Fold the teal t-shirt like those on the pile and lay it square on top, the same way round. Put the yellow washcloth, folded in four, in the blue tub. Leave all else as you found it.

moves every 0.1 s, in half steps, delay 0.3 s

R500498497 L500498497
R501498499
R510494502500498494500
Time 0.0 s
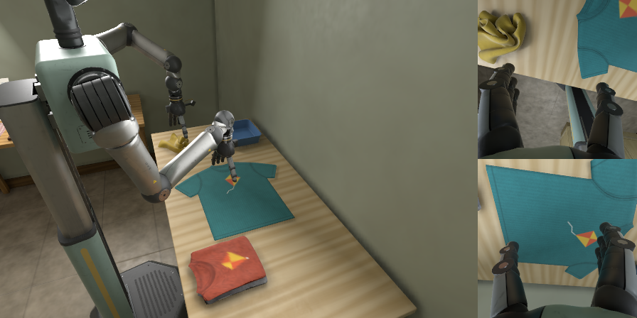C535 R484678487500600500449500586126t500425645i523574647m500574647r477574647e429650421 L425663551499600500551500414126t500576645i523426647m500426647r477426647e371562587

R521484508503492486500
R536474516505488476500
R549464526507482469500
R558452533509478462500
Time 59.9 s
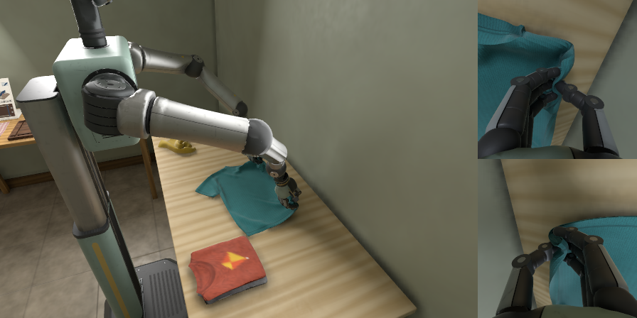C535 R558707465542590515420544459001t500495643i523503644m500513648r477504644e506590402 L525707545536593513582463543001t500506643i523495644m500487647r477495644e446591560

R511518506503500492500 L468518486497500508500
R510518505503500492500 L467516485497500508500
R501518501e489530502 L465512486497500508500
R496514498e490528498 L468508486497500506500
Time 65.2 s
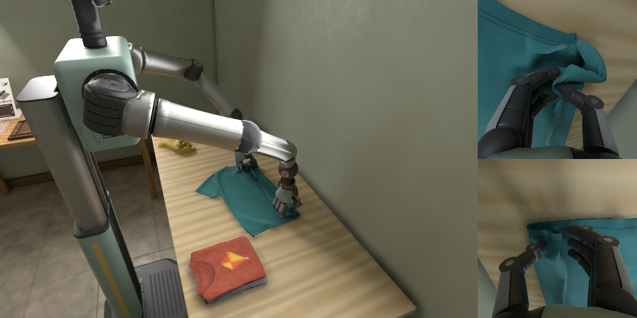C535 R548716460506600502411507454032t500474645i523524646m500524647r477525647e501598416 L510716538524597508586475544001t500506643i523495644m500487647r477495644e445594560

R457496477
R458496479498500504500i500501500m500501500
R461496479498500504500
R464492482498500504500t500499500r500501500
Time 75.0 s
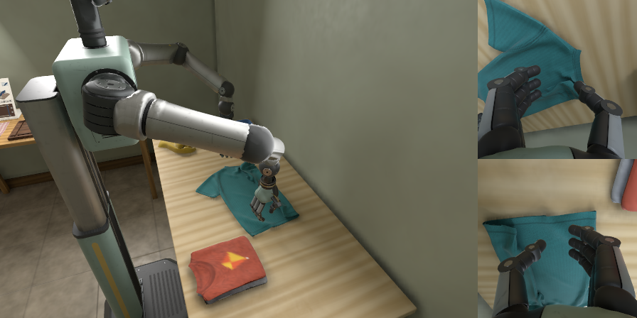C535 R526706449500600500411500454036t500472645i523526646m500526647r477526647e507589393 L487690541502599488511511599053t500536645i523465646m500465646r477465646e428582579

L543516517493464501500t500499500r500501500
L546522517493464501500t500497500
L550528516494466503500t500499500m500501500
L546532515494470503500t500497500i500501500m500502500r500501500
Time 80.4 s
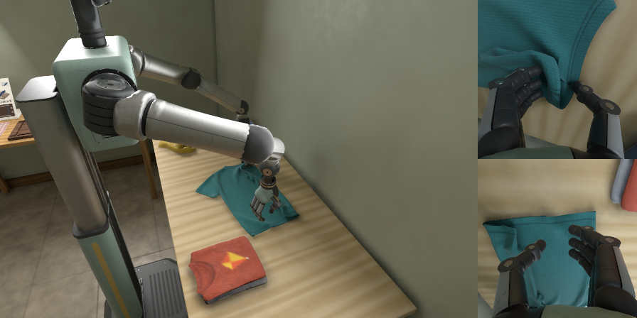C535 R526706449500600500411500454036t500472645i523526646m500526647r477526647e507589393 L508718554507598481455521587048t500532644i523466646m500467647r477466646e442603559

L490504512t500507501
L488502511
L488502511t500507501
Lt500507501
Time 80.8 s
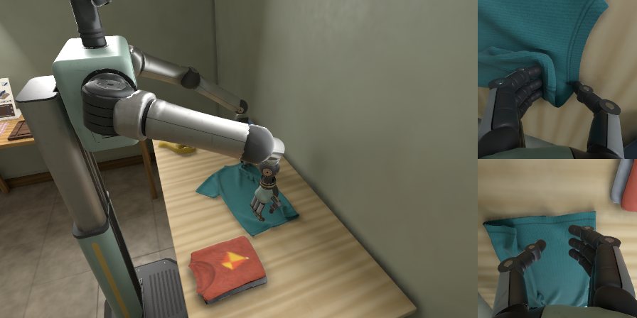C535 R526706449500600500411500454036t500472645i523526646m500526647r477526647e507589393 L507718556507598481455521587048t500533644i523466646m500467647r477467646e441603559

Lt500507501
hold
Lt500507501
hold
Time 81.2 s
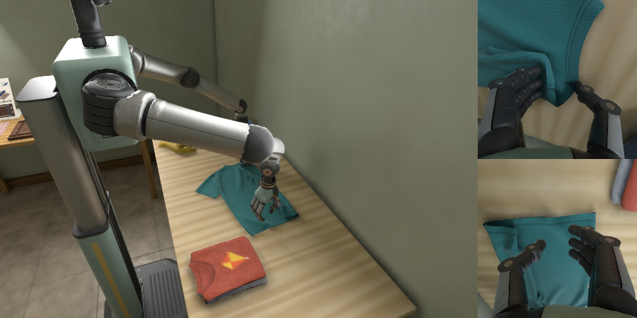C535 R526706449500600500411500454036t500472645i523526646m500526647r477526647e507589393 L506718557507598481455520587051t500535645i523466646m500467647r477467646e440602560

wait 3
L493502501506500503500t500503501
L494498503513498505500t500496500i500502500m500502500r500502500
L493494504520498506500t500490498i500505499m500505499r500504499
L491492511524500508500t500486497i500507499m500507499r500507499
L486492521517500506500t500487497i500507499m500507499r500507499
L479496530t500492499i500505500m500505500r500506500
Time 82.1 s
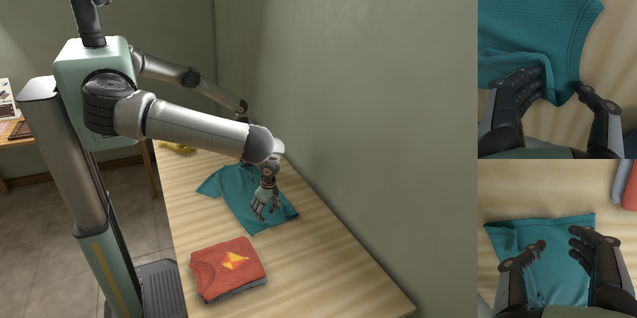C535 R526706449500600500411500454036t500472645i523526646m500526647r477526647e507589393 L506718558505599487454514588049t500534645i523467646m500467647r477467646e442601560

L474498540t500505502i500500501m500500501r500500501
L473496544t500506502i500500501m500499501r500500501
L477492537500502500500t500506502
L482488525500504500500r500500501
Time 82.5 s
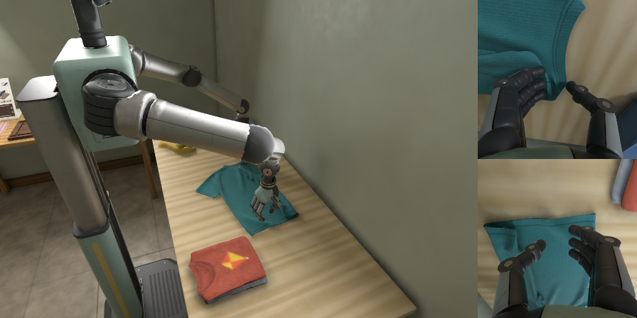C535 R526706449500600500411500454036t500472645i523526646m500526647r477526647e507589393 L503717563501600497454504589029t500522643i523474646m500474646r477474646e441600561

L487480504501510501500
L489470488503514500500t500501500i500499500r500499500
L491462473503518500500t500501500
L487458468504518502500m500499500
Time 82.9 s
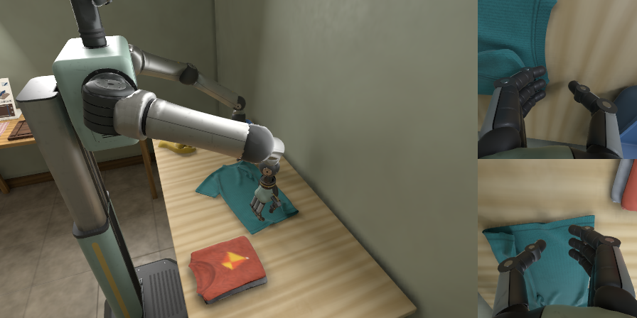C535 R526706450500600500411500454036t500472645i523526646m500526647r477526647e507589393 L498715571501600497456503590037t500528645i523474646m500473647r477473647e438598566

L486458467504518502500t500501500
L486462467503518500500t500502500i500499500r500499500
L484466468500522500500m500499500
L483470467499528501500i500498500m500499500r500499500e500474508
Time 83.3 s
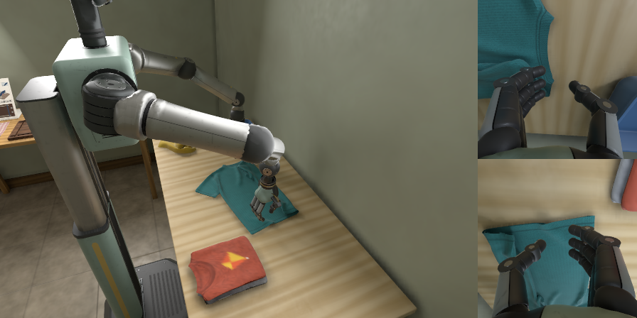C535 R526706449500600500411500454036t500472645i523526646m500526647r477526647e507589393 L497708565500600499468501595038t500529645i523473646m500473647r477473647e435592571

L480472469501530501500m500499500r500499500
L481474468500530500500t500501500m500498500r500498500
L479474468500530500500
L476476468500530500500t500502500i500499500
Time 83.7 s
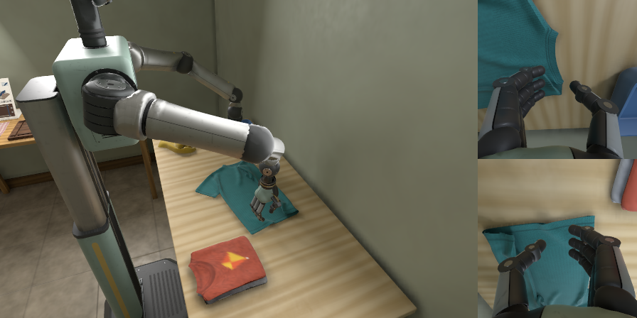C535 R526706449500600500411500454036t500472645i523526646m500526647r477526647e507589393 L493701559500600500486500599040t500530645i523472646m500472647r477472647e433587574

L477476467500532500500
L476478465499532501500i500499500m500499500r500499500
L476480468499528501500i500499500
L477484472501524501500
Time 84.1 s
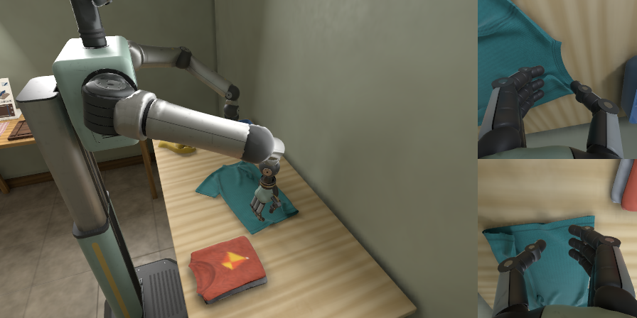C535 R526706449500600500411500454036t500472645i523526646m500526647r477526647e507589393 L489696552500600500509500600043t500531645i523471646m500470647r477470647e431583577

L481488477501520501500
L487492482500514500500
L492496491
hold
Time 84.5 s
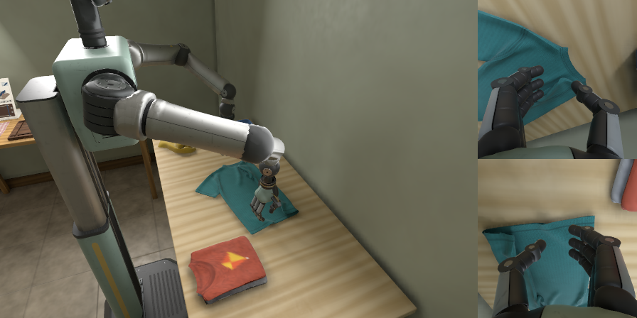C535 R526706449500600500411500454036t500472645i523526646m500526647r477526647e507589393 L484692546500600500529500596044t500532645i523470646m500470647r477470647e430581578

L499498499
hold
hold
hold
hold
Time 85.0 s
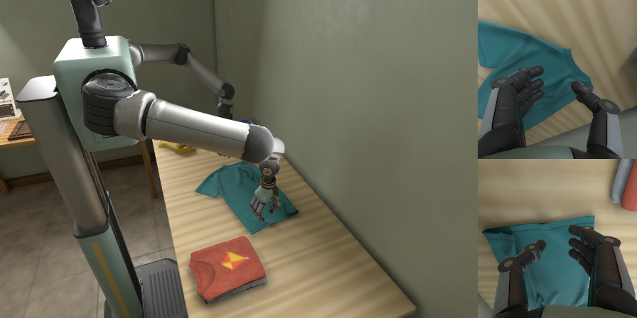C535 R526706449500600500411500454036t500472645i523526646m500526647r477526647e507589393 L483691544500600500533500594044t500532645i523470646m500470647r477469647e430581578

L500498497
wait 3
R493498495 L486500488500508500500t500501500i500499500m500499500r500499500
R486500491500502500500 L476500474500518500500t500502500
R478500488 L463504458500528500500
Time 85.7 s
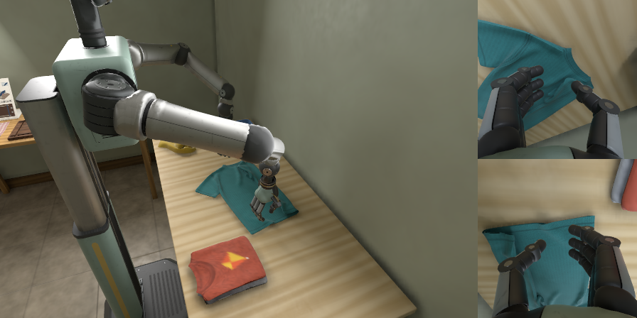C535 R526706449500600500411500454036t500472645i523526646m500526647r477526647e507589393 L483691544500600500533500594044t500532645i523470646m500470647r477469647e430581578

R472500485500504500500 L454508444500534500500i500498500m500499500r500499500
R471502483 L449512439500538500500m500499500r500499500e507508493
R471504483501504499500m500499500 L449516436500538500500t500501500m500498500r500498500e515506489
R471504483 L449520433500538500500
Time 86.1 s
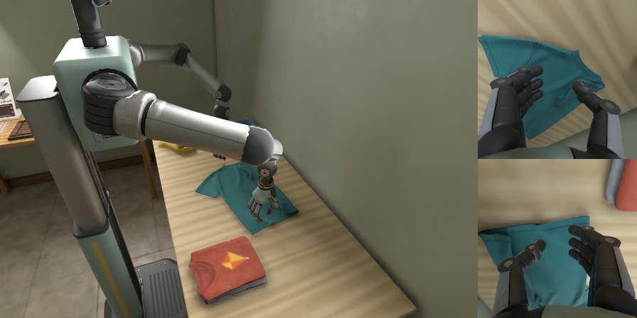C535 R522706447500600499410500456036t500472645i523526646m500526647r477526647e506589390 L476693536500600500551500586047t500533645i523469646m500469647r477469647e430582578

R471504483e499500487 L447524431500538500500r500499500
R471506486e499500493 L448530429500536500500
R472506485t500501500r500499500 L449536430500534500500
R472508485i500499500 L452542430500532500500
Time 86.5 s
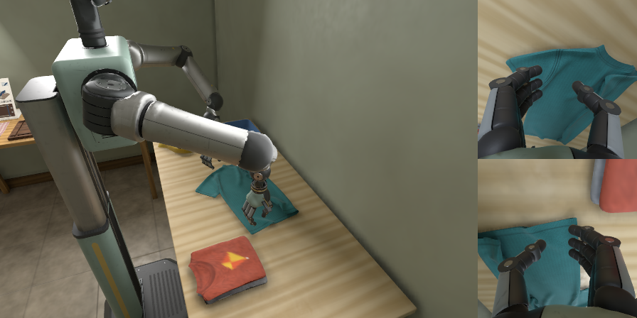C535 R516707444501600500409501458036t500472645i523526646m500525647r477526647e506589385 L465697522500600500573500568049t500534645i523467646m500467647r477467647e433585575

R476506489 L456544435500528500500
R482506492 L467538449500522500500
R486504494 L476528465499516499500
R490502495 L485514481499508499500
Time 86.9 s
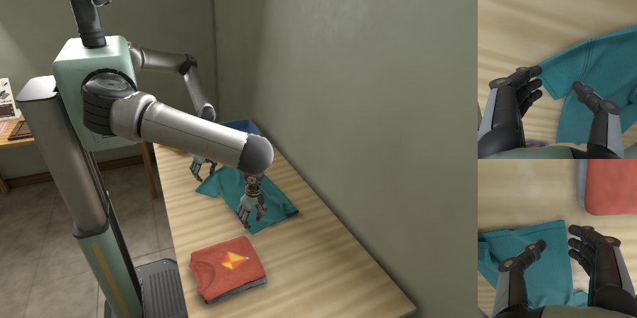C535 R511709441501600500409501458035t500473645i523526646m500525647r477525647e505590383 L455706507500600500587500549049t500534645i523467646m500467647r477467647e439593567

hold
hold
hold
hold
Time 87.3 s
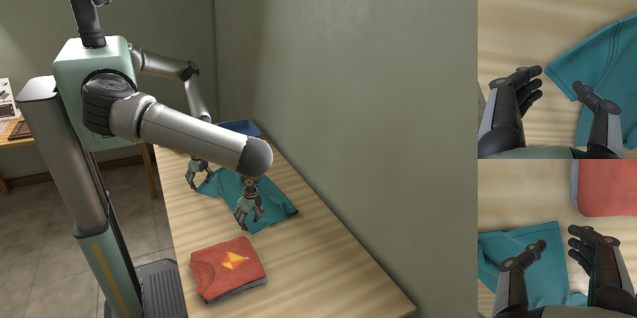C535 R509710440501600500409501458035t500473645i523525646m500525647r477525647e505591382 L452710503500600500591500542049t500534645i523467646m500467647r477467647e440597564

R501510501 L497510500
R504522504 L496520501
R504526504 L494526500
R503524506500500500500 L497524500501500501500
R501526504 L494526500
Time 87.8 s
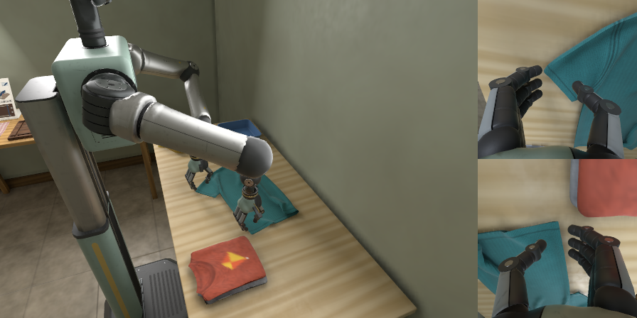C535 R510711440500600500409500458035t500473645i523525646m500525647r477525647e505592383 L452712502500600500591500542049t500534645i523467646m500467647r477467647e440598563

R503524503 L496522501
R503514503500500500500 L497512500
R499504501 L497504500
hold
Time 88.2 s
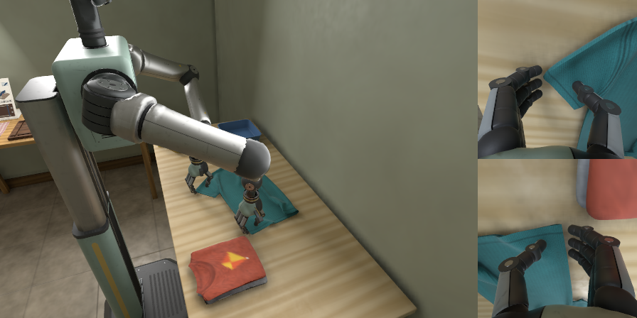C535 R511717442500600500409500458035t500473645i523525646m500525647r477525647e504596386 L451717503499600500591500542049t500534645i523467646m500467647r477467647e439602562

hold
hold
R499500499 L499500499
R499504499 L499502499
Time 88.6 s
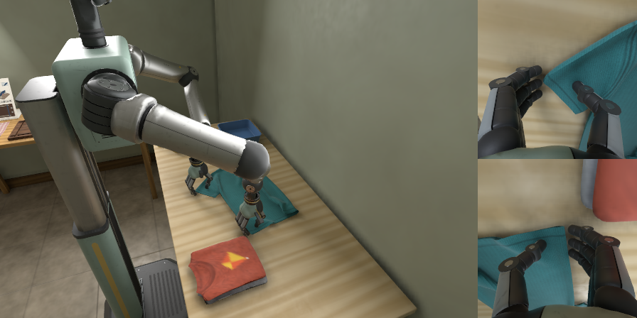C535 R511719442500600500409500458035t500473645i523525646m500525647r477525647e504596387 L451719503500600500591500542049t500534645i523467646m500467647r477467647e439602562

R497506500 L499504499
R497504500 L497504500
R497504500 L497504500
L497504500
hold
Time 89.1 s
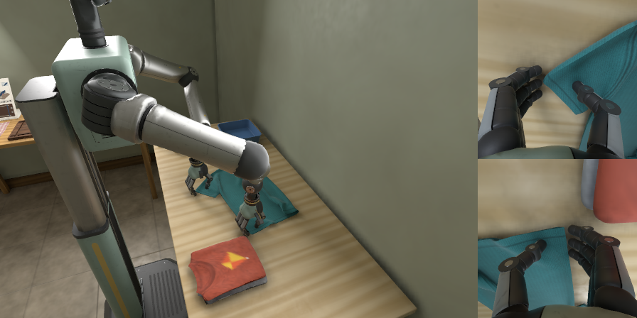C535 R511719442500600500409500458034t500473645i523525646m500525647r477525647e503597387 L451719503500600500591500542049t500534645i523467646m500467647r477467647e439603561

hold
R497504500500500503500
hold
R496504498
hold
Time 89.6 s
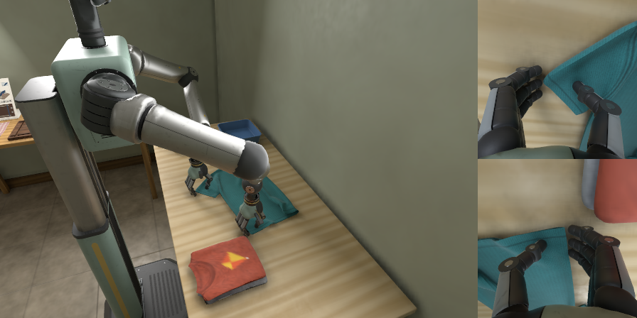C535 R511720442501600500409501458034t500474645i523525646m500525647r477525647e503597387 L451719503500600500591500542049t500535645i523467646m500467646r477467646e439603561

Rt500501500i500499500m500498500r500498500 Lt500499500i500501500m500501500r500501500
Rt500503500 Lt500498500
Rt500508498i500496499m500496499r500495499 Lt500494500i500503500m500503500r500503500
Rt500513496i500494498m500494498r500493498 Lt500489498i500506499m500506499r500506499
Rt500511497i500494499 Lt500486497i500507499m500507499r500507499
Rt500505499i500497500m500497500r500497499 Lt500489498i500506499m500506499r500506499
R499502499t500500501r500499500 Lt500495500m500504500r500504500
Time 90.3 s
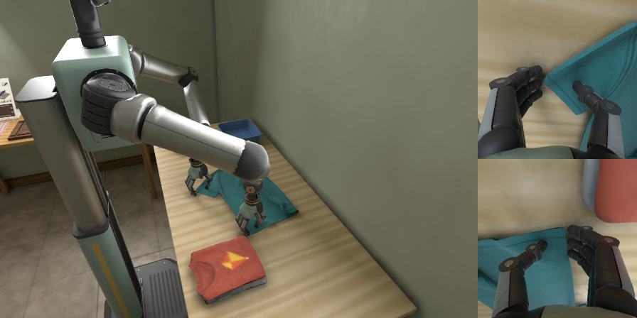C535 R511720442500600500409500458028t500477644i523523646m500523646r477522646e503597387 L451719502500600500591500542047t500533645i523469646m500468646r477468646e439603561

Rt500498502m500500501r500500501 L499502501i500502500
R499504499t500497502 Lt500501501
Ri500500501 L499504501i500501501
R499504499t500496502 Lt500502501
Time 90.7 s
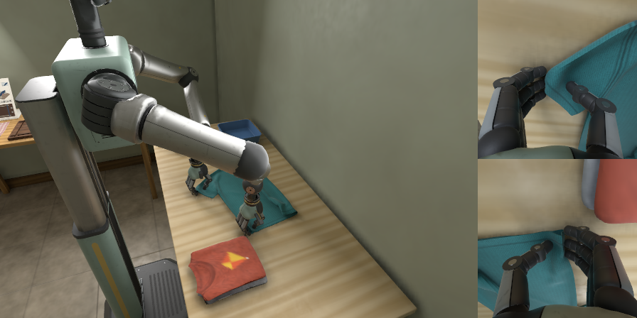C535 R511720442499600500409500458017t500484642i523519645m500519645r477518645e503597387 L451720502500600500591500542030t500523643i523475645m500475646r477475646e439603561

Lr500500501
Ri500501501r500501501 Lt500503502m500500501
Rt500495502m500501501 Li500499501m500499501r500499501
Rt500494502i500503500m500502500r500503500 Lt500505501i500497500m500497500r500497500
R499504499t500493502m500503500r500504500 Lt500507501i500495500m500496500r500495500
Rt500493502i500504500 L499504501t500508501
Rt500492503i500502501 Lt500508502i500495501m500497501r500496501
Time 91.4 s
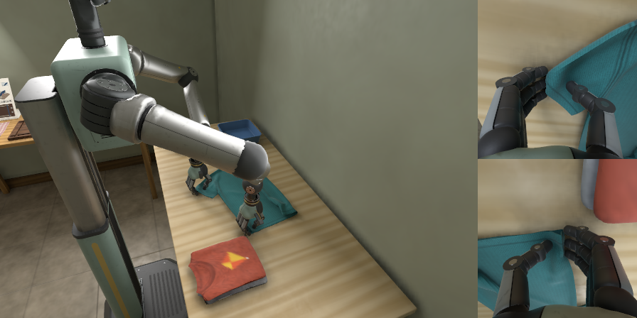C535 R511720442499600500409500458018t500483643i523519646m500519646r477518646e503597387 L451720502500600500591500542030t500523644i523476646m500475646r477476646e439603561

Rt500494502i500499500m500499500r500500501 Lt500504502i500500501m500500501r500500501
R500502500t500496502i500501500m500501500 Lt500498500i500501500m500501500r500501500
Rt500501501i500499500m500498500r500498500 Lt500493498i500504499m500503499r500504499
Rt500505499i500497499m500497499r500496499 Lt500489497i500506499m500505499r500506499
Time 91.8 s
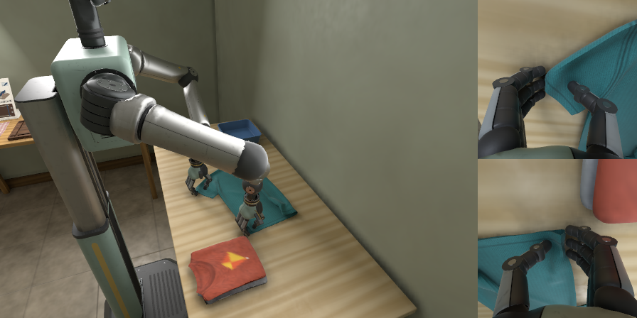C535 R511720442500600500409500458022t500481643i523521646m500521646r477521647e503597387 L451719502500600500591500542037t500527644i523472647m500473647r477473647e439603561

R500504500t500507498i500495499m500495499r500495498 L499502501t500489497m500505499
R499504499t500509497i500494499m500494499r500494498 L499502501t500491498i500505499m500505499r500505499
Lt500493499i500505499m500505499r500504499
Rt500503500m500498500r500498500 L497502500t500498501i500503500m500503500r500503500
R499502499t500499501i500499500 L497502500t500501502m500501501
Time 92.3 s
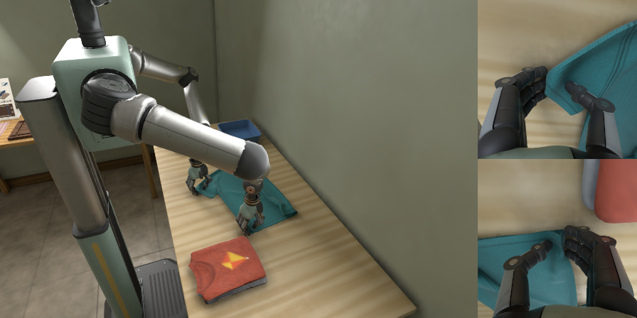C535 R511720442500600500409500458015t500486642i523518645m500518645r477518645e503597387 L451720503500600500591500542023t500518642i523477646m500477646r477477646e439603561

R500504500t500497502i500500501r500500501 Lt500503502i500500501r500500501
Rt500496502i500501501m500501501r500501501 L500504500
Rt500495503 Lt500503502
Rm500501501
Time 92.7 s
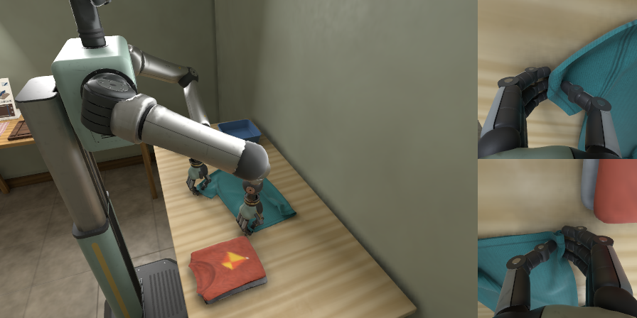C535 R511720442499600500409499458007t500490641i523516645m500515645r477515645e503598387 L451720503500600500591500542017t500515642i523481645m500480645r477480645e439603561

Rt500495503 Lt500505502i500499501m500499501r500499501
Rt500493503r500501501 Lt500506502
R499504499i500500501m500500501 L500504500i500500501m500500501r500500501
Rt500494503 Lt500504502
Rt500496502i500501500m500501500 L500504500t500504502i500499501m500499501r500499501
R500504500t500501501i500499500m500499500r500498500 Lt500498500i500501500m500501500r500501500
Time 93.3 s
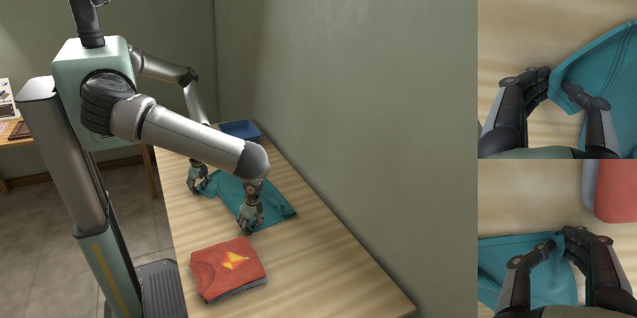C535 R511720442499600500409499458009t500488643i523516646m500515646r477515646e503597387 L451720503500600500591500542018t500517643i523481646m500481646r477481646e439603561

Rt500506499i500497499m500496499r500495499 L500502500t500493498i500504499m500504499r500504499
Rt500508497i500495498m500495498r500494498 Lt500490496i500506498m500506498r500506498
Rt500508497i500495498m500495498r500494498 L497504500t500491497i500506498m500506498
Ri500496499m500496499 Lt500493498r500504499
Rt500504499 Li500503500m500503500r500503500
Rt500503499r500499500 Lm500503500
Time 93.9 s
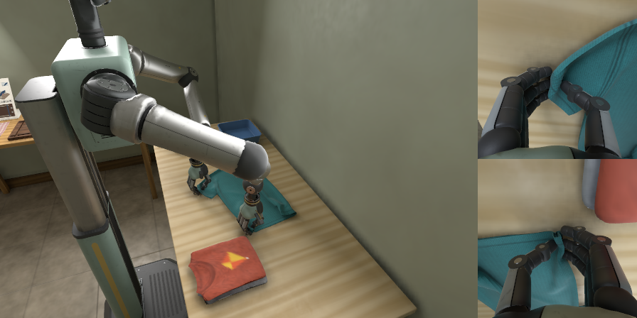C535 R511720442499600500409499458002t500493641i523513645m500513645r477511645e503598387 L452720503500600500591500542008t500511641i523485645m500485645r477485645e439603561

Rt500502500 L500502500t500497500i500502500m500503500r500502500
R497504497t500501500i500501501m500497500r500500501 L500504500t500498500
Rt500500501m500498500r500501501 Lt500500501r500500501
Rt500499501 Lt500502501i500499501m500501501r500499501
R499506499t500498502i500501501m500499501 Lt500503502r500498501
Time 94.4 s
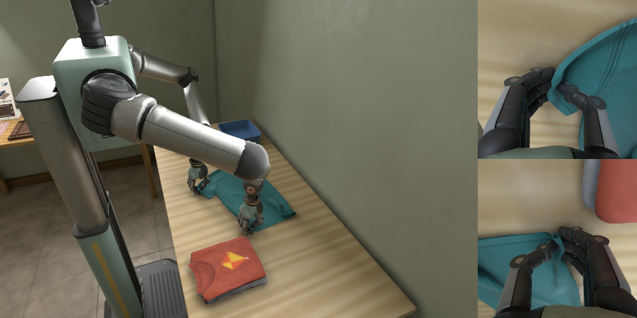C535 R511720442499600500409499458001t500494642i523510644m500512645r477509645e503597387 L451720502499600500591500542002t500507641i523489645m500487645r477488645e439603561

Rt500499501m500499500 Lr500499501
Rt500502500i500499500m500497500r500499500 Lt500498500i500501500m500503500r500501500
R499504499t500505498i500497499m500495499r500497499 L500504500t500494498i500503499m500505499r500503499
Rt500506498i500496499r500496499 Li500504499
Rt500507497i500496499m500494498 L500502500r500503499
Rr500497499 Lt500495498m500506499
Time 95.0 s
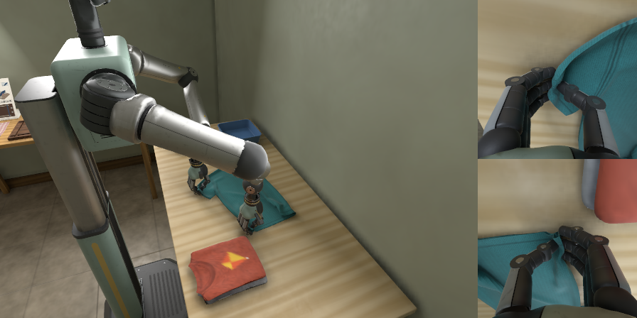C535 R511720442499600500409499458001t500494642i523510645m500512646r477509645e503597387 L451720502499600500591500542002t500507642i523489645m500487645r477489645e439603561

Lr500502500
Rt500507497m500493498 L499504501t500495498i500501500
hold
Lt500494498i500501500
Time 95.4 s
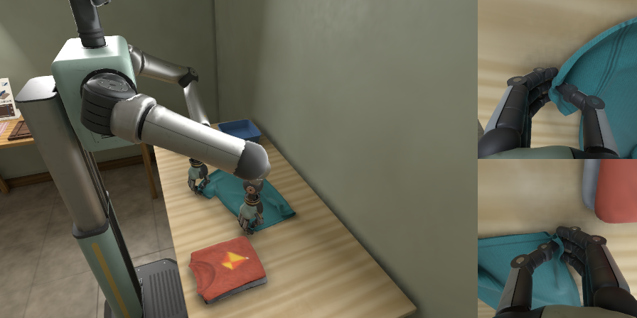C535 R511720442499600500409499458000t500494642i523507645m500512646r477506645e503597387 L451720502499600500591500542001t500506642i523492644m500487646r477492644e439603561

Lm500507499r500501500
Li500501500
hold
Lt500494497i500501500r500501500
R497502497 L500502500t500493497i500501500
R497500497 L501490501
R499496499499500499500 L506476503i500501500m500508498r500501500
R499492499 L507464505499500499500
R500488500i500499500 L508462506i500501500m500509497r500501500
R500488500r500498500 L512464508i500501500
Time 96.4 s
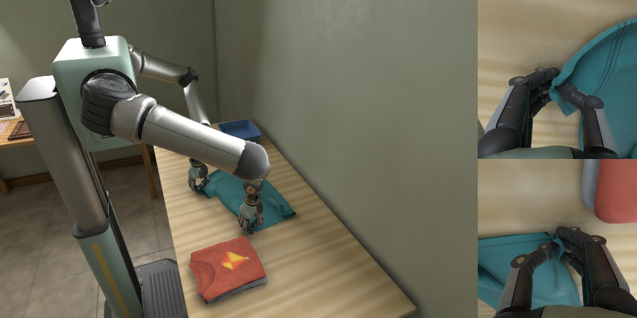C535 R511720442499600500409499458000t500495642i523507645m500512646r477506645e503597387 L452718503499600500591500542001t500505642i523494644m500487647r477493644e439602562

R500490500 L517464506t500493497r500501500
R501490501m500492498 L521462511
R504490502t500507497 L524462514i500501500
R504490502500500503500r500499499 L529462517m500510497r500501500
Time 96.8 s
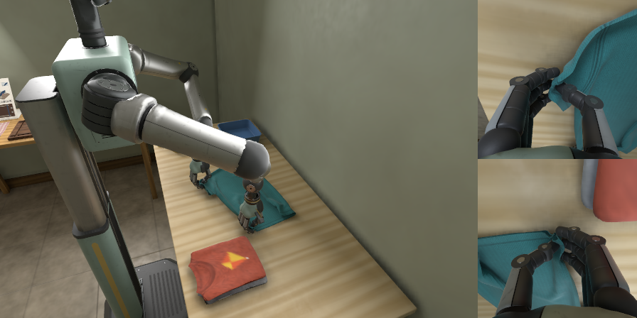C535 R511718442500600499409500458000t500495642i523506645m500513646r477506645e504596387 L454711504500600500591500542001t500505642i523495644m500487647r477494645e439596565

R503490503498500504500i500499499 L532464517
R504490504497498506500m500491497r500499499 L538466517t500493497
R506490503498500507500i500499500 L539470518i500501500
R507490505498500507500 L540474523e508470503
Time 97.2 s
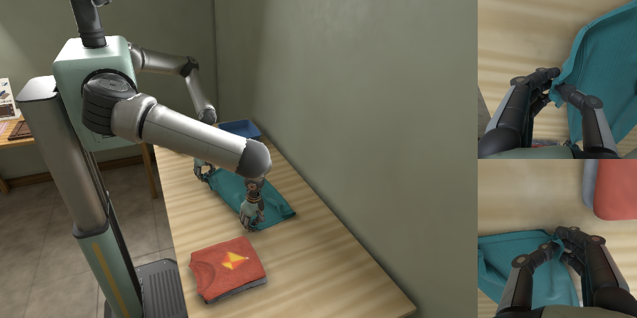C535 R513716442499600499409498458000t500495642i523506645m500513647r477505645e504595387 L461702508500600500591500542001t500505642i523495644m500487647r477495645e440590567

R506492503498500507500 L543476523500500503500r500501500
R507492505497500508500r500499500 L546478523t500492496
R506494503497500508500 L549482523498500504500
R507494505497500508500 L549486526498500504500i500501499m500511496r500501499
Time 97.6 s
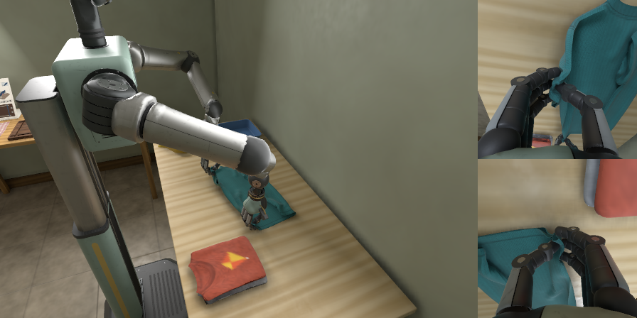C535 R514714443493600498410493457000t500495642i523505644m500513647r477505644e505594390 L469696512500600500591500542001t500505643i523496645m500486647r477495645e442584568

R507496505495500510500 L549490526498500504500
R507498505495500510500 L549498526498500504500
R507498505495500510500 L549504526498500507500
R508500503495500510500 L550510525498500507500
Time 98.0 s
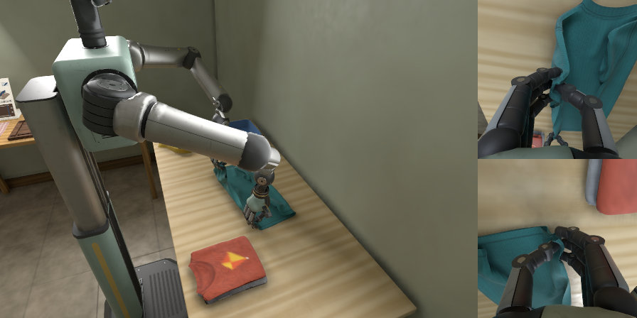C535 R516713444487599495410486458000t500495642i523505644m500513647r477505645e505594395 L480693517496600499590504542001t500505643i523497644m500486647r477496644e444582566

R507500505495500510500t500507497 L549514523498500504500
R506500503495500510500 L544518524498500504500
R507500505497500508500i500499500 L543520523498500504500
R507500505497500508500 L539522521498500504500
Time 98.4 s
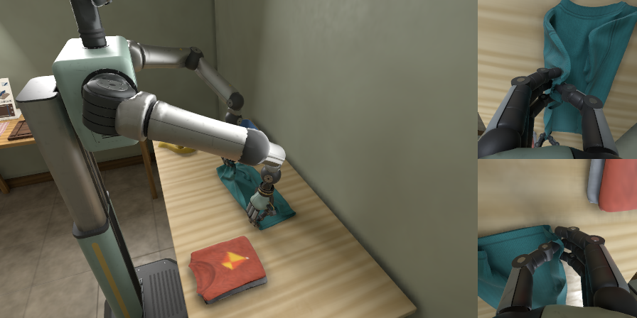C535 R518713445479598492412478459000t500495642i523505644m500513647r477505644e505595402 L491695523491600497590509542001t500505643i523497644m500486647r477497644e448583561

R506502503497500511500t500508497r500498500 L535526520500500506500
R506504500495500510500 L533530518500500506500
R506504503497500508500m500490497 L532530517498500504500
R504504502497500508500t500508496i500499500m500489497r500498499 L526530514
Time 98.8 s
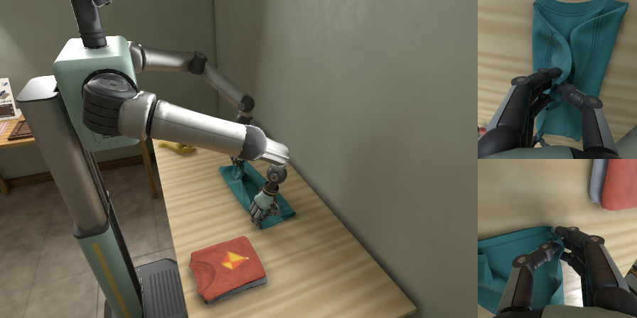C535 R519714446472596490414471459000t500495643i523505644m500513647r477505645e503597410 L501699528487599495590514542001t500505643i523497644m500486647r477497644e453587552

R503502500497500506500 L521528511500500500500
R500502500497500506500r500498499 L514526509
R500502500497500506500i500499499 L512520508
R499502501498500504500 L510520507
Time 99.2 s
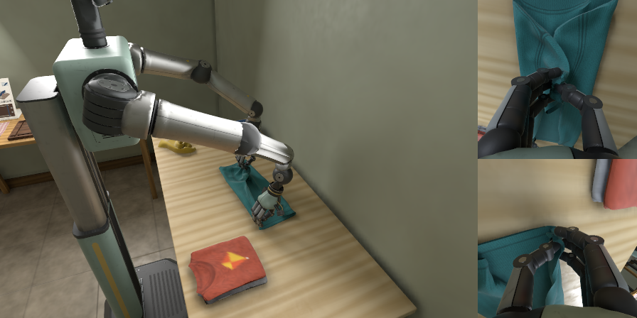C535 R521715447466593487416463460000t500496643i523504645m500513648r477504645e498601421 L508707531484599494589517542000t500505643i523497644m500486647r477497644e458593540

R500498500500498503500 L510516507
R497498500500500503500 L506514503
L501510499501502499500
R493498495499500501500 L497504497
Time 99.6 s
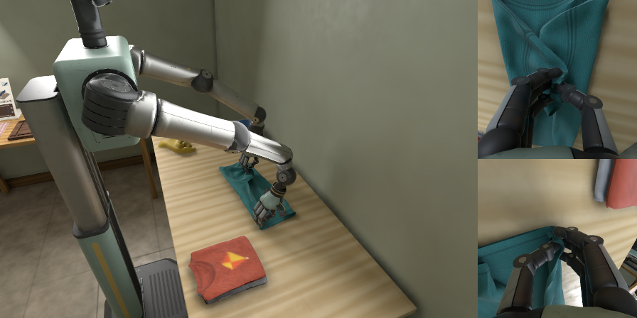C535 R522716448462591486417460461000t500496643i523503644m500513648r477503644e492606431 L511712533484598493589517542000t500505643i523497644m500486647r477497644e459600528

L494500500
hold
hold
hold
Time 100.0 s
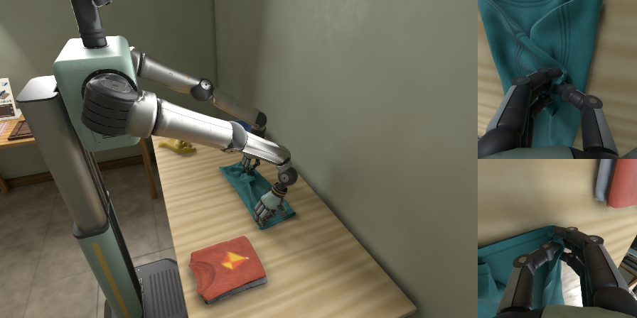C535 R522716448460591485418458461000t500496643i523503644m500513648r477503644e490607433 L513714533484599494589517542000t500505643i523497644m500486647r477497644e459603522

hold
R496496496
R496496493e506496495
hold
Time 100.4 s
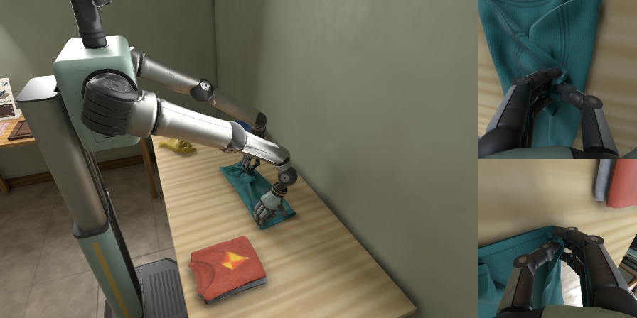C535 R522716448460591485418458461000t500496643i523503644m500513648r477503644e491607433 L513714533484599494589517542000t500505643i523497644m500486647r477497644e459603523

hold
hold
hold
L489492500500498500500e500500500
